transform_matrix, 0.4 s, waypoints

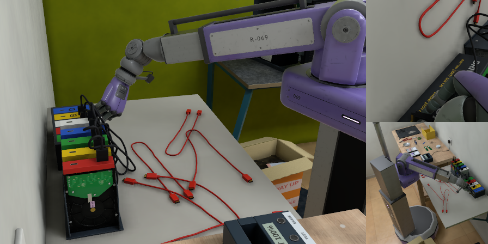R 441 -533 58, 42 -63 -66, 43 77 -47, 0, tips 15 42 122, 16 60 122, 6 35 78, -8 28 66, -16 31 57. Base. Camera 912 567 604, -52 -74 -43, -82 57 2
matrix: -0.802 0.430 0.415 0.441 0.090 0.773 -0.628 -0.533 -0.591 -0.466 -0.658 0.058; gripper: 0.000; thumb: 0.015 0.042 0.122; index: 0.016 0.060 0.122; middle: 0.006 0.035 0.078; ring: -0.008 0.028 0.066; little: -0.016 0.031 0.057
base: 0.000 0.000 0.000

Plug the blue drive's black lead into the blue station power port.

matrix: -0.817 0.405 0.411 0.414 0.042 0.752 -0.658 -0.532 -0.575 -0.520 -0.631 0.050; gripper: 0.001; thumb: 0.017 0.058 0.115; index: 0.017 0.049 0.119; middle: 0.006 0.034 0.073; ring: -0.008 0.028 0.063; little: -0.017 0.031 0.057
